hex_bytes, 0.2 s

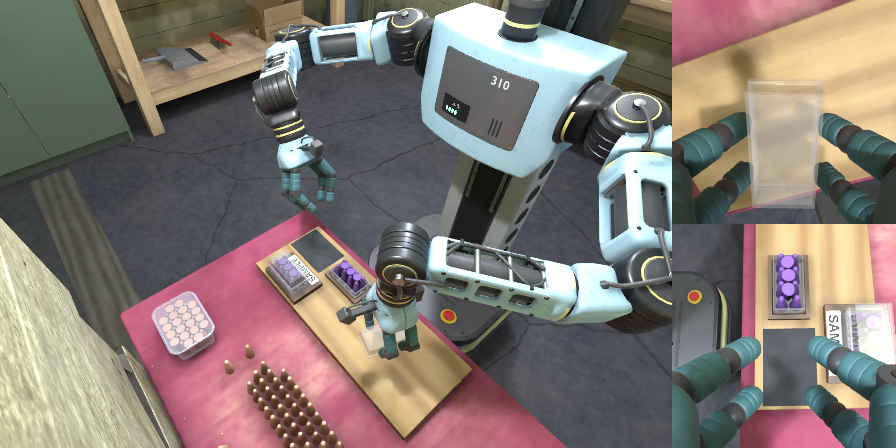R -40 544 568, 32 86 -40, -78 -1 -63, 28, tips 19 -22 131, 19 22 131, -19 22 131, -19 -22 131. L 90 619 310, 0 100 -1, -35 1 94, 38, tips 19 27 130, 19 -27 131, -19 -27 131, -19 27 131. Base. Camera 710, 0 73 68, 100 0 0

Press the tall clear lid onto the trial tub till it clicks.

6BC7E766E800800800C018008008008008008008008008008008008008028FE8017ED7F19D2CAF800800800800800800800800800800800800800800800
